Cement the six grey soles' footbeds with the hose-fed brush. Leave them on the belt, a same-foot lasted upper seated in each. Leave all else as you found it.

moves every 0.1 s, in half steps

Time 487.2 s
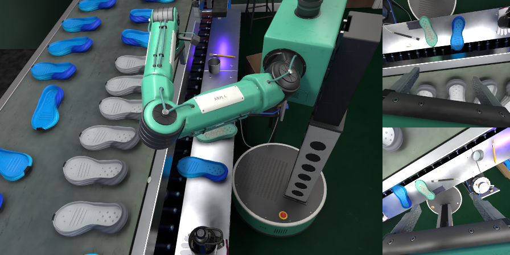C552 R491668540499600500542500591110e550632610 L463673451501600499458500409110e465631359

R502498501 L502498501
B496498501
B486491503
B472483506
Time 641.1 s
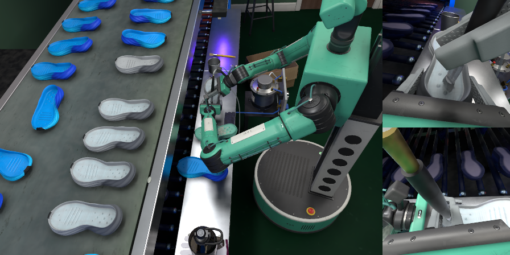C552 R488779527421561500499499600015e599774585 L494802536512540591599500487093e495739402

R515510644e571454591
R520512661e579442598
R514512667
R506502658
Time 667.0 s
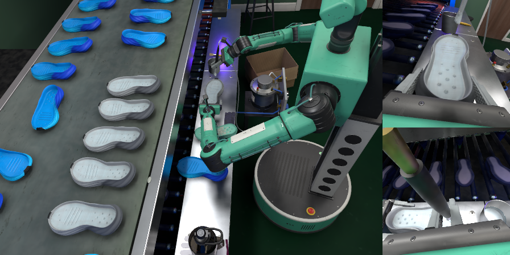C552 R495767572419559500498498600015e622754613 L494803536512541591599500487097e495739402

hold
R525478525 L501498498500500500490
R550458553 L501496498
R567446571 L503488499
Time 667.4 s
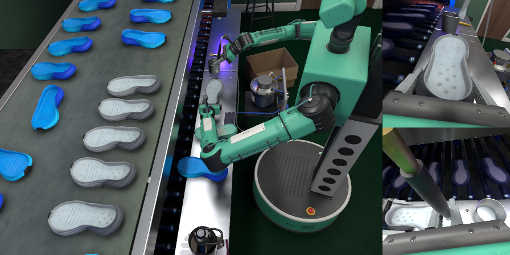C552 R500764578419559500498498600015e628749617 L493803536512541591599499487097e495739402

R565446570 L504476499
R547460549 L503446497506496502500
R524478523 L506414496514490503500
R508492507 L509388492522482503500
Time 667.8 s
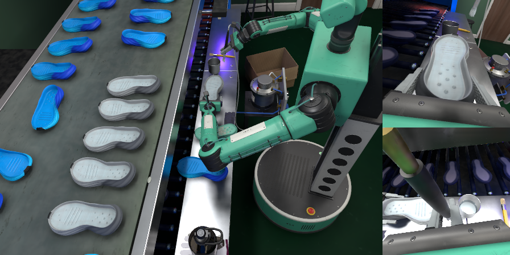C552 R510756589419559499498498600015e640736623 L494792536508537592600501491097e494735399

R502496501 L515378488528476503500
R501498498 L520368485534470505500
R501502492494502498500 L522362484538466506500e548572451
R499512477475504492500 L521358482540464505500e553584467
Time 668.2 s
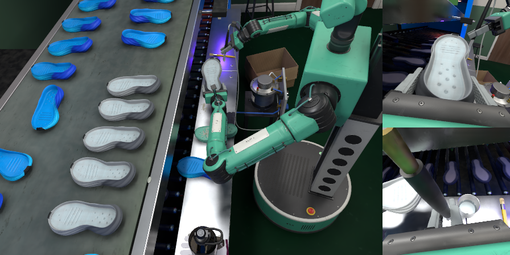C552 R510756589420559499499500600015e641736623 L498766534487516598599504512097e499741388

R497524459456506485500 L515360480540462505500e551580487
R494534443439506480500 L503362484538460506500e532556513
R494538435429508474500 L489366488530456506500e511534537
R494540429424510470500 L467374491520450504500
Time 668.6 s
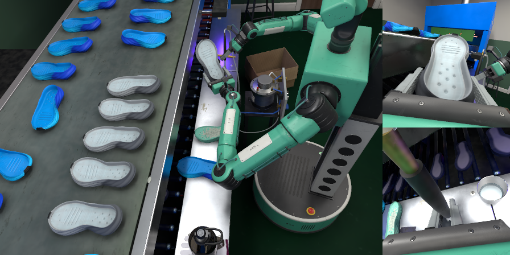C552 R509763578428566477506539592015e636742620 L498737530459491591591501542097e505752389

R494538429424512468500 L448382493509446503500
R495534427429518466500 L429386497502442501500
R495532427434524459500 L418390498496438499500
R494532422437528449500 L410402497493438496500
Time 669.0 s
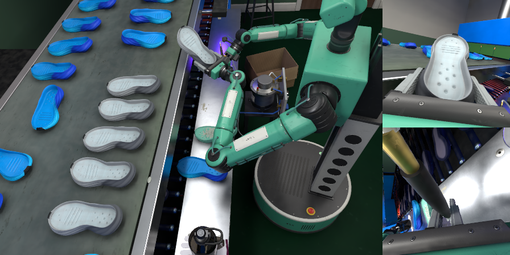C552 R507771563440563451531575558015e629751615 L484714530426489566566501575097e499748408

R494532422441532444500e451538471 L405416494492442491500
R491532419446538442500 L398438491491450482500
R486534415451542439500 L393462487492456474500
R480538409456548437500 L383492484492464468500
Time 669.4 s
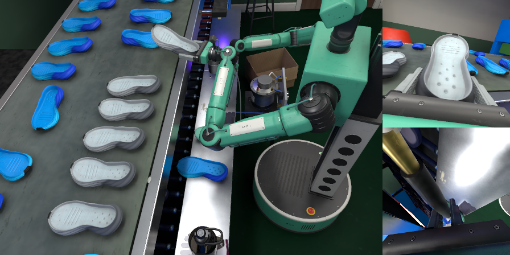C552 R505778547453563438572568514015e619760608 L462701528406503534534501594097e494738427

R475542403463552435500 L377514482492470461500
R474544403469554435500 L377530482492474460500
R472546406473554436500 L387536485494480462500
R476550420478546446500 L405542489495486471500
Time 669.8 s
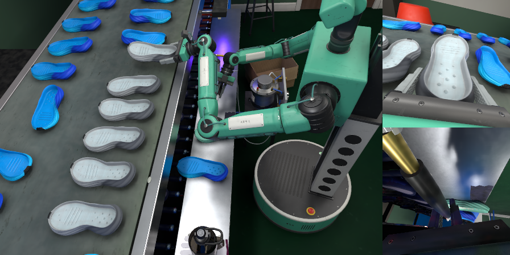C552 R499788527461569439592525470015e606769596 L438707525406531515515500599097e493732434

R483554437484536459500 L422542493496490480500
R491554459491524472500 L444544498497494489500
R495552477495516484516 L460542501499496496513
R499546491 L476536502
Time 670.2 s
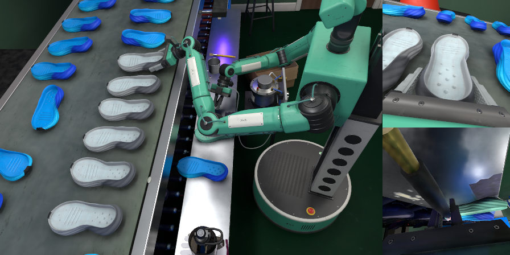C552 R496799517465572440587501451021e601775586 L424716524409541509509500600101e493731437

R501538496499502497500 L489526503
R503522499 L496514501
hold
hold
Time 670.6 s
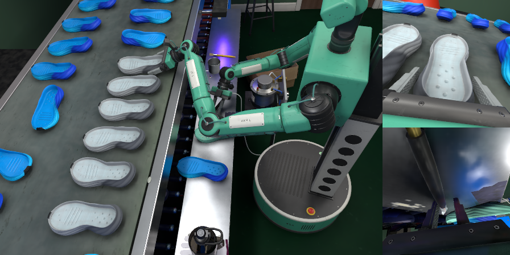C552 R496803517464571439587500450031e602776585 L423719525409540509509500600110e494732436

hold
hold
hold
hold
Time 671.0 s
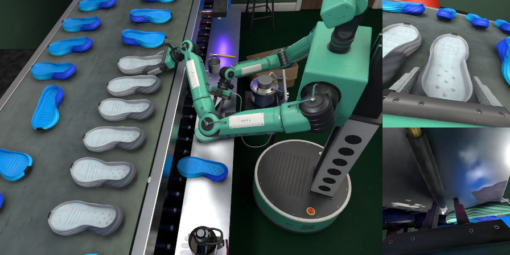C552 R496803517464571439587500450031e602776585 L423720525409541509510500600110e494733437

hold
L498500499
hold
hold
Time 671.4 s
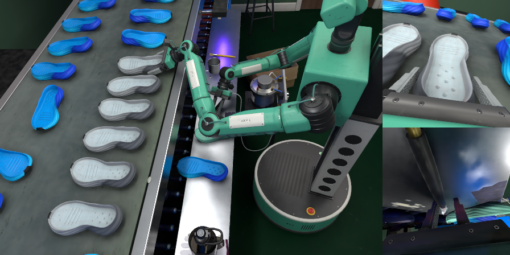C552 R496803517464571439587500450031e602776585 L423720525409540509510500600110e494732437

R511498512e506492515 L522478497
R524478529501500498500e519484532 L544456494
R545458549495502503500 L563436494
R564448555487502508500 L568434493
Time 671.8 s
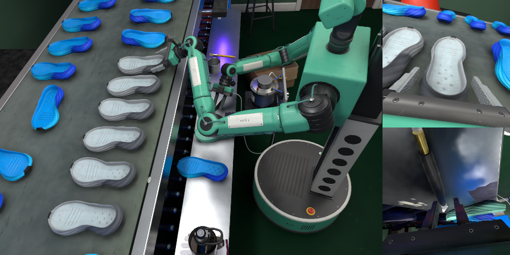C552 R499800521465571439586500450031e607774590 L428715524409541509510500600110e493731437

R583454561479502512500 L553450494
R595460563472504514500 L529472495
R602464566470506515500 L512490496
R604464567467506516500
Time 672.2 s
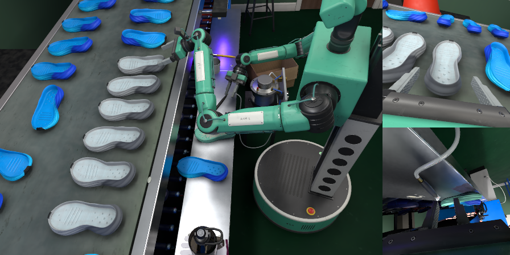C552 R519790536456554428585498447031e633770600 L437706524409541509510500600110e493728438

R606464567467506516500
R607464570467506516500
R607464570467506516500e633470481
R607466570466504518500
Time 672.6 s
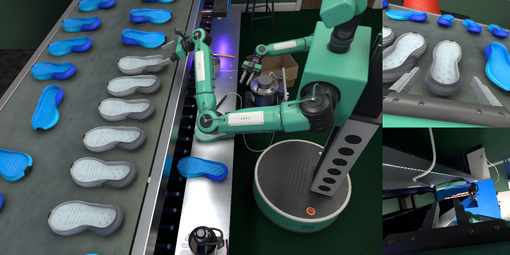C552 R539784549449534421583496444031e663762601 L437706523409541509509500600110e493728437

R607464570466504518500
R607464572466506518500
R607472570471508518500
R606482567478512520500
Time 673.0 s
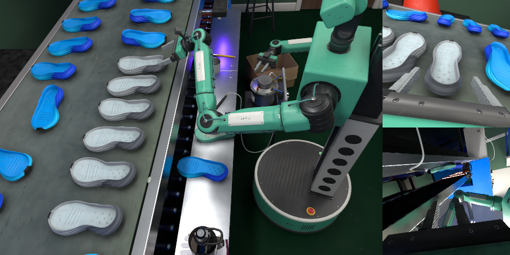C552 R564777566442506419581492442031e686758591 L437706523409541509509500600110e493729437

R606500563490518524500
R605520558501524528500
R604540554513530530500
R603554551524536529514
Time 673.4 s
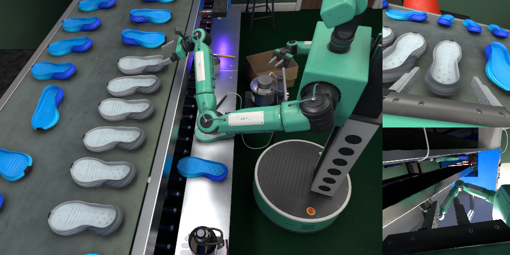C552 R585781579429494429570507429031e701758572 L437706523409541509509500600110e493729437

R604564549530540531500
R604566548533542532500
R604568548534542530500
R604566548534542530500
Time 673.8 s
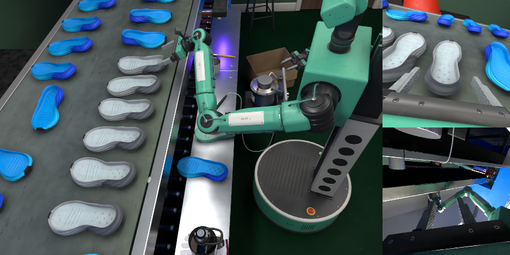C552 R606794590413491451542537417045e707763548 L437706523409541509509500600110e493729438

R606566550534542530500 L501498498
R604566549534542530500
R595570544537540527500
R580580537541538522500
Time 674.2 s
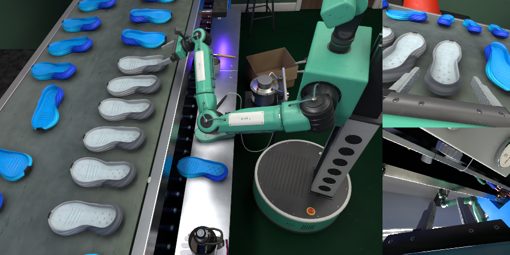C552 R627808600405481475508562422045e700771537 L437706524409541509509500600110e493729438

R557592532544536513500
R536606525547534503500
R509620518553530492500
R490632511558528486500e440538528
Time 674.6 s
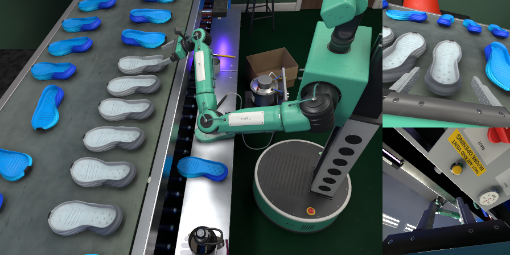C552 R636830606402482492489585448045e688780539 L437706524409541509509500600110e493729438

R480636510558528479500e437536532
R480636510556526479500e430532540
R480626508553524480500e425528553
R484608509548522482500
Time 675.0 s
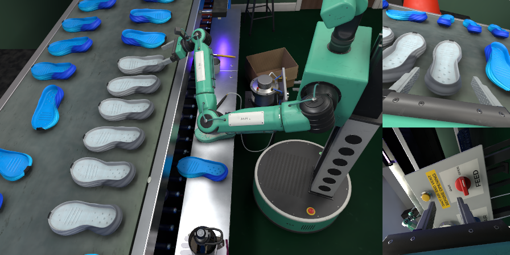C552 R632855608400494505494598482045e674787548 L437706523409541509509500600110e493729438

R490564505530514487500
R496524501
hold
hold
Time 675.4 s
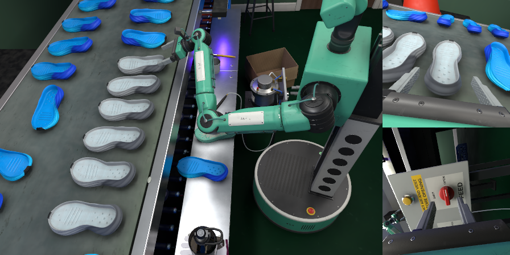C552 R630866609401500513500600500045e668789554 L437706523409541509509500600110e493729438

hold
hold
R485498501
R469498504
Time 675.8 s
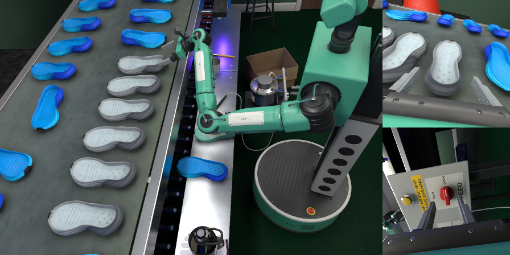C552 R629866609401500513500600500045e667789553 L437706524409541509509500600110e493729438

R456498504
R456498506
R463498504
R474498502500500500460
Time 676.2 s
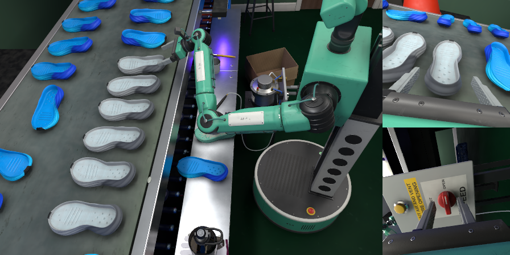C552 R621866610401500513500600500045e665790551 L437706523409541509509500600110e493729438

R487498500500500500460
R494498500500500500460
R498498499500500500479
hold
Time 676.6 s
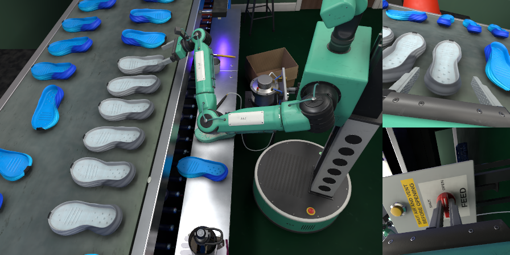C552 R618867610401500513500600500012e664791550 L437706524409541509509500600110e493729438

R498496499500500500500
hold
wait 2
R498496499529500495500
R498496499559500492500
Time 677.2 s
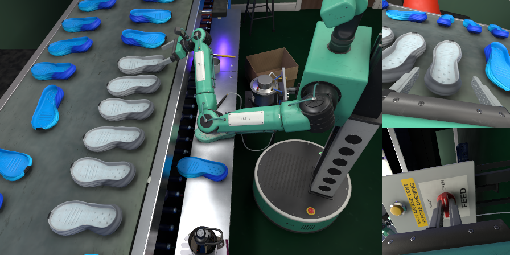C552 R618867610401500513500600506012e664791550 L437706524409541509509500600110e493729438

R498496499583500490500
R498496499593500487500
R498496499597498486500
R498496499599498487500
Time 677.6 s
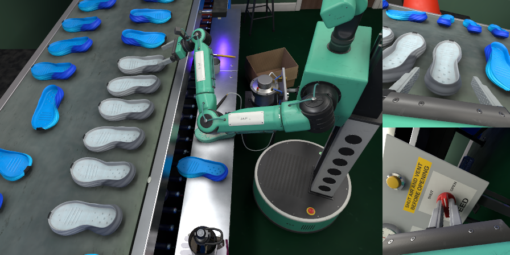C552 R618866610401500513508577563012e662791550 L437706524409541509509500600110e493729438

R498496499602498486500
R497496501602498486500
R497496501593498487500e502500501
R497496501580498489500
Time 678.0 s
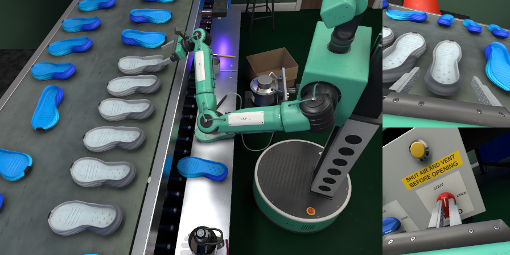C552 R618866610401500513513519597012e662792549 L437706523409541509509500600110e493729438

R497496501549498493500
hold
hold
hold
R497496501507500498538 L514480503502502520500
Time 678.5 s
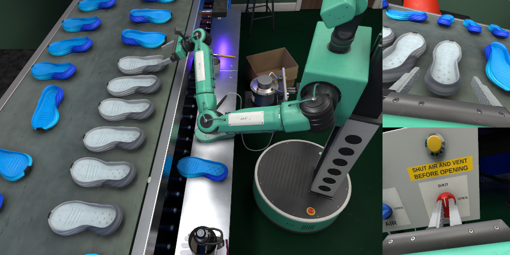C552 R618866610401500513513500599012e662792549 L437706523409541509509500600110e493729438

R502496501 L528462510501504540500e500510487
R518498496 L542452512501506555500
R536496493503498499500 L548446514502506562500
R553486492501494496500 L552442515503506566500
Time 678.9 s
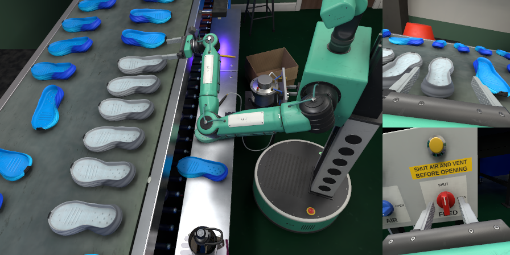C552 R621866610401500513513497599050e663791549 L445697526401506513513503599110e492730434

R561470493501488492500 L553442518501506566500
R552444496501478485500 L552448520497506560500
R536420499501470477500 L552456520492506556500
R527398501501462471500 L553462524483506558500
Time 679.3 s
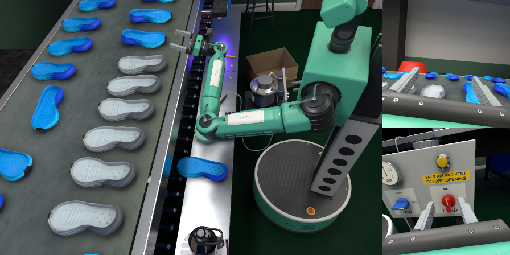C552 R632856610401511498498496600050e677787543 L456687531408464518515511598110e491728432

R525384502501458466500e602440492 L557466532474506559472
R523376506501454466500e601428521 L561480537464508557500
R525376506501454466500 L565498539457510553500
R519380506503456465500 L565522532450514549500
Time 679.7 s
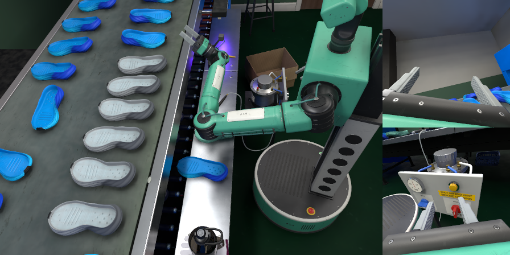C552 R637832611412535468466500594050e697773545 L468683539431437535510540591110e489721428

R509384505507458466500 L566540524447518544500e486458447
R484396505514466471500 L570558513447522539500e487458437
R458412507523474474500 L572570505448526535500e491460434
R428430507534482480500 L575578496447530531500e494458435
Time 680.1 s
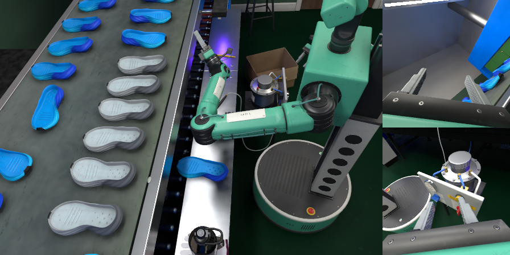C552 R636812612430555454446503584050e708760554 L481693543454438564506569572082e486713416

R404442510543488485500 L578578488449532532500e496450435
R389448509549492487500 L582578481452536530500
R383450509551494487500 L584576475453538528500
R381450509551496487500 L582572470455538527500
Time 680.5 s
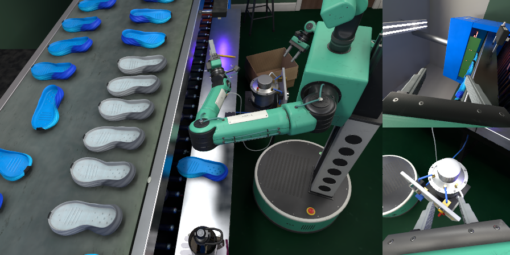C552 R616801614442576469438484577050e707758561 L497710540484459590502591542082e486703403

R380450511551496487500 L576568468458536526500e505450460
R380448511551494487500 L559552475468528521500e503454478
R380448512551494487500e437496599 L539532486479518512500
R382446513553494488500e424490607 L520514492490510505500
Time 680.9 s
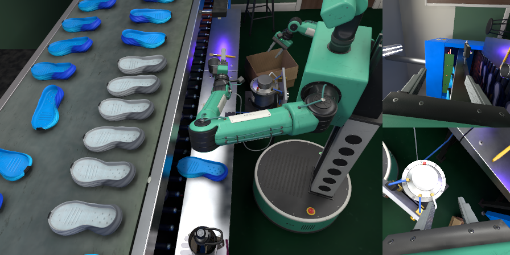C552 R587789617452588501432463563050e697757579 L511723535511484598492598517082e487695397

R382446511551494487500e408482617
R391446510548496489500e401472614
R404452510543496491500e401464602
R413456509539496492500e400460591
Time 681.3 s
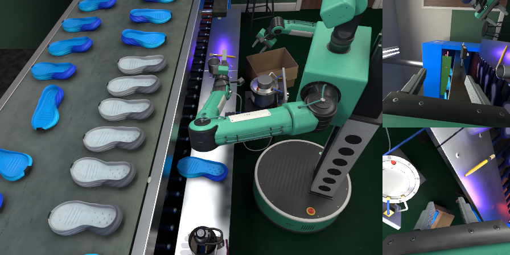C552 R564779619459586530426450545050e677751602 L512724534513486598492599515082e487694397

R419458509537496491500e392478569
R421460509535496491500e384526531
R415458507535496491540e373558502
R401450507542496489540e355556493
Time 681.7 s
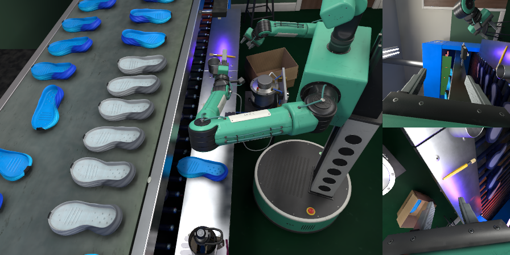C552 R547770622464579550422445530060e654754611 L512724535513486598492599515082e487694397

R387442509549494487540e344532499
R380440506551492487528e348512500
R381444502550490489500e365508488
R388458494547480491500e396504484
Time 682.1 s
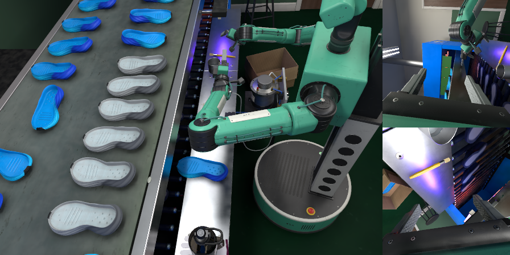C552 R522759623468560573416447506110e623758610 L512724534513486598492599515082e487694397

R394478483544470489500
R404506472538456487500
R410528461534444488500
R417548451529436489500
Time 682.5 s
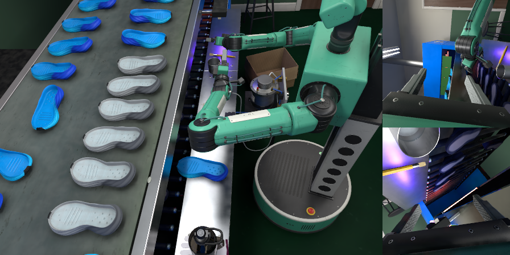C552 R503758619454543578414456474110e613757609 L512724534513486598492599515082e487694397

R422558444528430486500
R425564441526428485500
R425564439526428485500
R426566437526428485500
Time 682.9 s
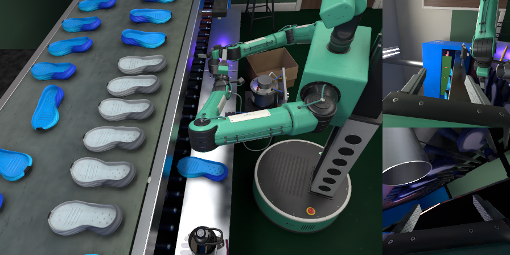C552 R484771606422534552439477424110e614755611 L512724534513486598492599515082e487694397

R428566438524428485500
R434564440524430485500
R444556446522436486500
R469534466511460491500
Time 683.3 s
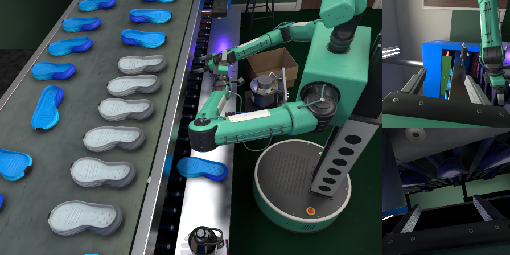C552 R469784594409536518481499402110e608749613 L512724534513486598492599515082e487694397

R492510487
hold
hold
hold
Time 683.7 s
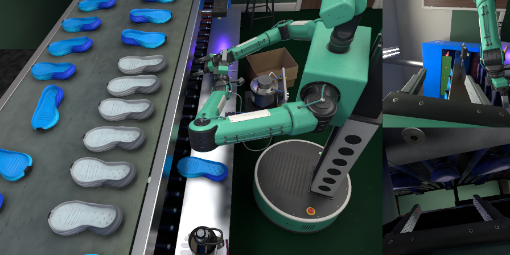C552 R468785593408538512487500401110e607747614 L512724534513486598492599515082e487694397

R498502499
R474516502500502500500
R448530504501502498500
R425544504498502487500
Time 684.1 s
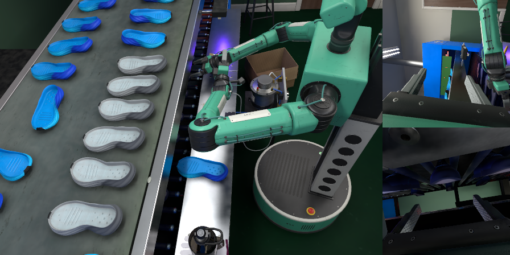C552 R462789593408538513486500401110e601749611 L512724534513486598492599515082e487694397

R417548508496502475500
R421542509494502466500
R431540511494502460500
R442538510495502465500
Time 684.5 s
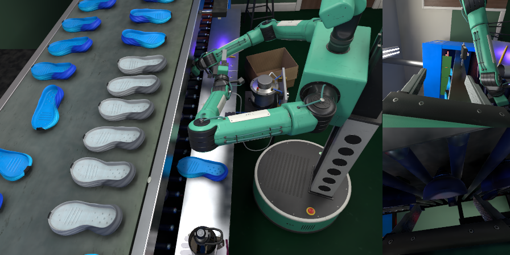C552 R446799595419558512485500401110e577737605 L512724534513486598492599515082e487694397

R451544509496500473500e406468435
R466544506499500485500e434500438
R482532503
R494520500501500498460
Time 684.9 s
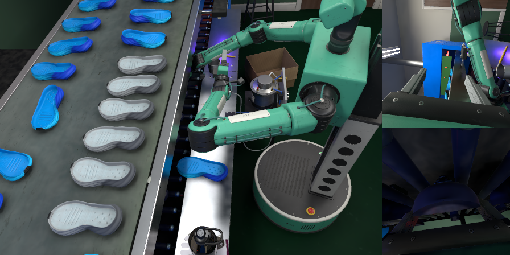C552 R437807597427567511485500401110e564733594 L512724534513486598492599515082e487694397

R501512498500500500460
R501508496500500500460
R502508501500502500490
R502508501500502500490
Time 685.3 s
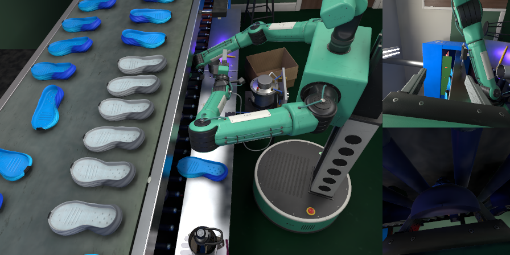C552 R437808596427568511486500401090e563733593 L512723534513486598492598515082e487694397

R502508501500502500490
hold
hold
hold
